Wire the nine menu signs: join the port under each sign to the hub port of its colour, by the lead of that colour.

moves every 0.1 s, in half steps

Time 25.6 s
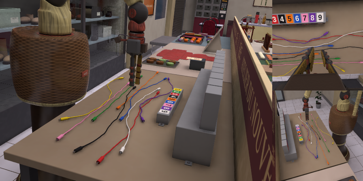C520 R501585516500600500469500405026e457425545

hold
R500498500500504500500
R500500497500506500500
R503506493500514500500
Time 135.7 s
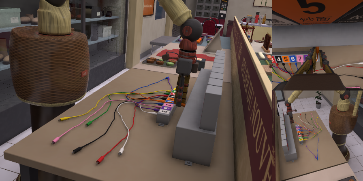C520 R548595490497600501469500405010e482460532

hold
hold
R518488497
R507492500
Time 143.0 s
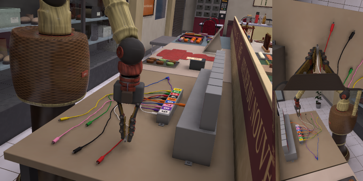C520 R499606444501600500401501512010e455464503

R532396561501480502500
R539398571501474502500
R546416588501464502500
R552440600501452502500
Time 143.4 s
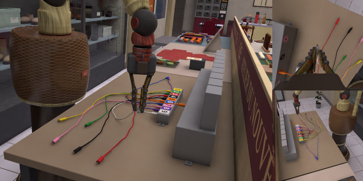C520 R508588460500600499401500489010e457447516

R558468608503444500500
R561488612503438500500
R559498613502434499500
R559498613502434499500
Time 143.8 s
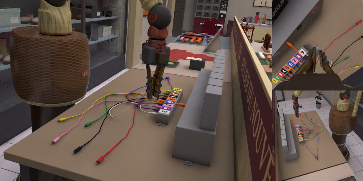C520 R521586483500600500416500446010e463441529

R559494613502434499500
R561496612500436500500
R558498608502438499500
R558502598502442499500
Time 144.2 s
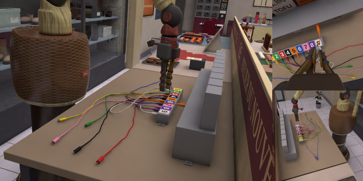C520 R534585506500600500449500414010e470440541

R564518572502454499500
R569534544502468499500
R561542516502482499500
R546536496500492497500
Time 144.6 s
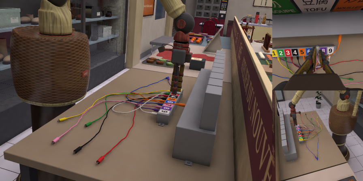C520 R548593514499600500469500405010e479448546

R526520491
R508506494
R500498497
hold
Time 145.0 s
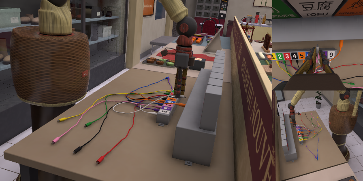C520 R550595513500600500469500405010e482451545

hold
hold
hold
R496498498
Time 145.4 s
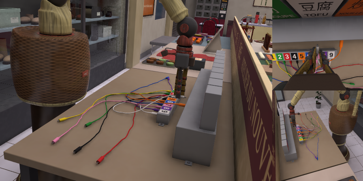C520 R551595513500600500469500405010e482452545

hold
hold
hold
R502496499
R508496497
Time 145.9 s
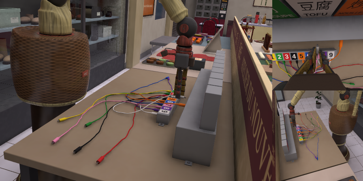C520 R551595512500600500469500405010e482452544

R511496495
R511498495
R512496496500500500500
R512494496
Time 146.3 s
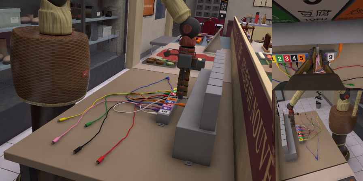C520 R554596511500600500469500405010e483454544

R512496496
R514496495
R520494493
R526492491
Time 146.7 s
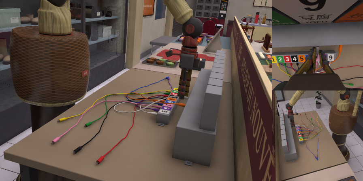C520 R555595511498600501469500405010e485456543

R532490489
R535488487
R533488488
R527488490
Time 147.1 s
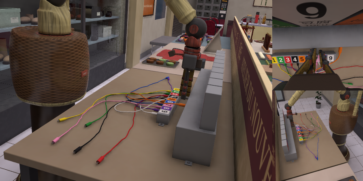C520 R556595510496600502469500405010e487459543

R515490494
R505494496
R497494500
R492496503
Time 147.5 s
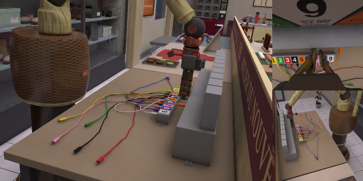C520 R556596510499600501469500405010e485457543

R491496504
hold
hold
R494494502
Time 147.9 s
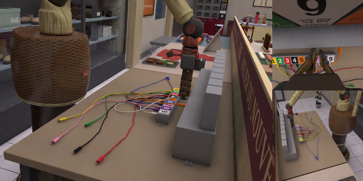C520 R556596510500600500469500405010e484455544

hold
hold
hold
R494494502500500500516
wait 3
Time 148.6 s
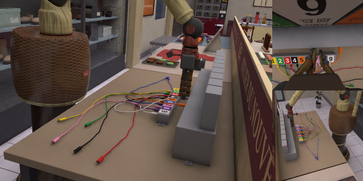C520 R556596510500600500469500405012e484455544

hold
hold
hold
hold
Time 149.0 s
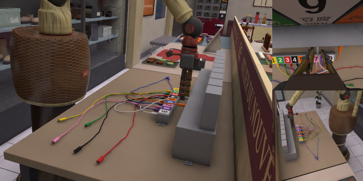C520 R555595511500600500469500405026e484455544

R497496500
R494490502
R492480503
R488460504
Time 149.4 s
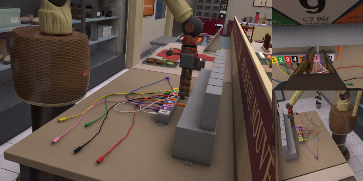C520 R555594511500600500469500405026e483453544

R480448502500504500500
R463442500500512500500
R442452495500524500500
R422472487500538500500
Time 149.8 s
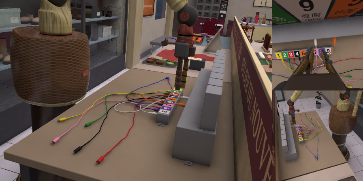C520 R548584511501600500460500408026e476443545

R404492480501550502500
R389504476501558502500
R382504474501564502500
R376502476501566502500
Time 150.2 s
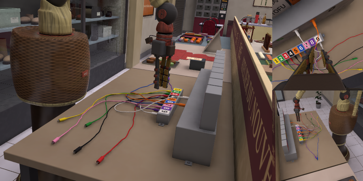C520 R526584506500600500427500432026e465435543

R376500476501566502500
R376502476500566500500
R375506474498566501500
R374510475500564503500
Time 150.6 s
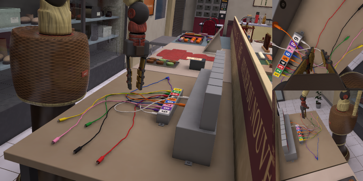C520 R499585501501600500403501475026e452429539

R374514475500562503500
R372520473501560502500
R372526473501558502500
R374530475500558503500
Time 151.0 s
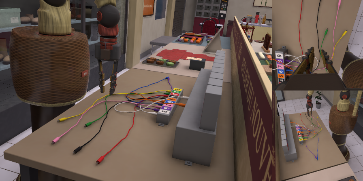C520 R473589495501600501402501520026e440427533

R375530474500556503500
R376530476500554503500
R383534478498550501500
R398542482498542501500
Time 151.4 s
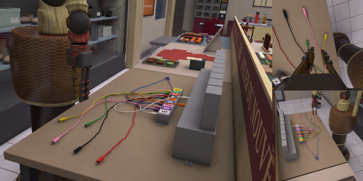C520 R447597490501600501418501557026e428430524

R423548486500532503500
R454554491498520504500
R480548497498508504500
R496530501498502501500
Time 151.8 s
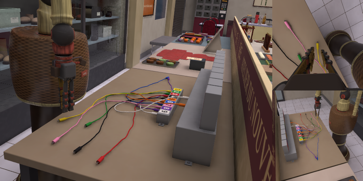C520 R435608488500600501429500570026e424438516

R500512500
hold
hold
hold
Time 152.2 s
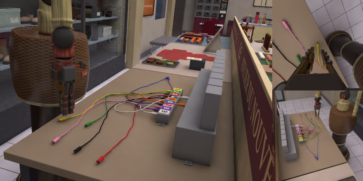C520 R435609487500600500429500570026e425440515

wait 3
R500496503
hold
hold
R497504502500500500493
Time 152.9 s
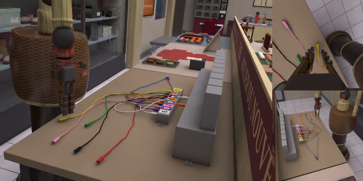C520 R436609487500600500429500570026e425440515

R497512502
R496526501500498500500
R494536499
R496532501
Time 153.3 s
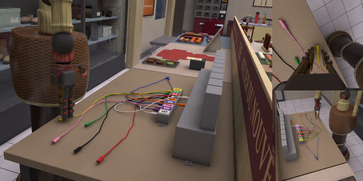C520 R435615487500600501428500569024e426444511

R497518502500500500476
R500506503
hold
R500498503
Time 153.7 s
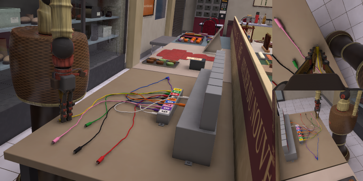C520 R435618487500600501428499569011e426447510

hold
hold
R502494503
R507488507499498498500
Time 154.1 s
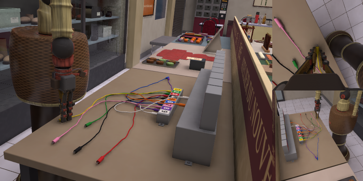C520 R435618487500600501428499569010e426447510

R520472518499494498500
R535452531500490500500
R555430542500486500500
R569414554500482500500
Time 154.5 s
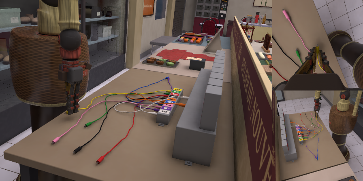C520 R443609493500600500423500564010e430439518

R576406561502480499500
R583406564502476499500
R592418569503470500500
R598434575503462500500
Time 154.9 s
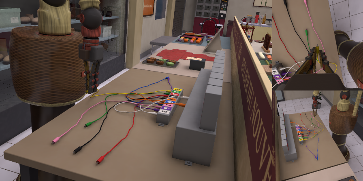C520 R460590506500600499413500549010e436424537

R606460582504454499500
R611480583503446498500
R614492586503442498500
R614496586503440498500
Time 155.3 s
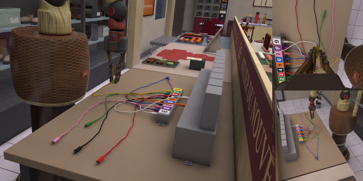C520 R483585522499600499401499514010e446422550

R612498587503440498500
R612498587503440498500
R614498586502440499500
R614496586502440499500
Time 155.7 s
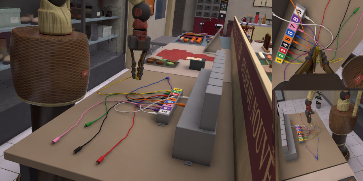C520 R508585540499600499404499471010e459425560

R614498586503440498500
R612498584503440498500
R612498584503440498500
R614496583503440498500
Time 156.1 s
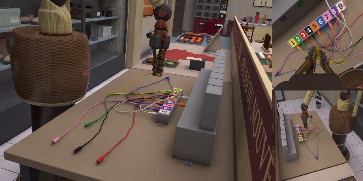C520 R532585558499600499426499433010e471431570

R611498583502440499500
R610500578500442497500
R610514564502450496500
R606528542503462498500
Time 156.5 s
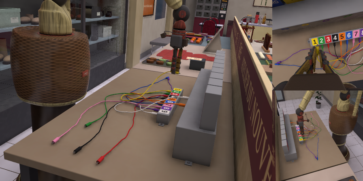C520 R556586575499600499458499409010e483441579

R587540514502476499500
R564542496
R535530490
R514512492
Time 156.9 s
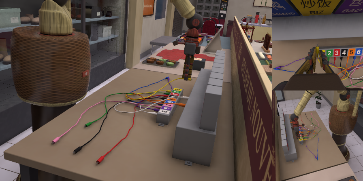C520 R571595576499600500468499405010e492454580

R502500496
hold
hold
hold
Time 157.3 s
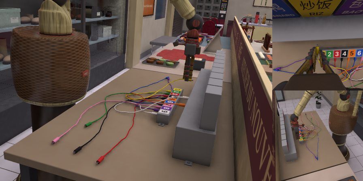C520 R571595576500600500468500405010e493454579

R499498498
hold
R495496496
hold
